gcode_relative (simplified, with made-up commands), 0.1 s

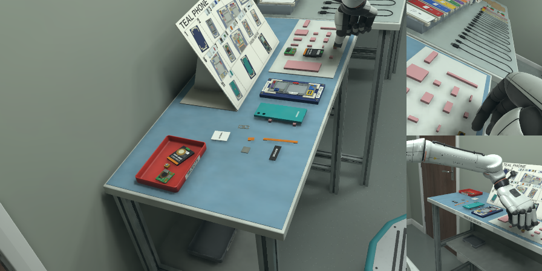R 504 -309 22, 16 -2 -99, -10 -99 0, 2, tips 24 49 155, 25 84 157, 9 62 105, -14 57 94, -30 55 84. Base. Camera 300 976 710, 41 -66 -63, -90 -41 -15

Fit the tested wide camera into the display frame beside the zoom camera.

G91 G1 X4.8 Y-0.9 Z-0.9 A0.0 B0.0 C0.0 S2.5
